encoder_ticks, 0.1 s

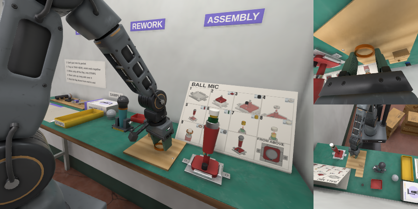R joints 25 8 130 -1 22 1, 419 -171 43, 31 -15 -94, 43 90 0, 46. Torso joints 377. Base. Camera -63 -305 319, 92 31 -25, 34 -94 7
2337,2143,3523,2042,2298,2057,46,377,0,0,2048

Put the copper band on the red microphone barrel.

2341,2080,3490,2046,2395,2049,42,377,0,0,2048
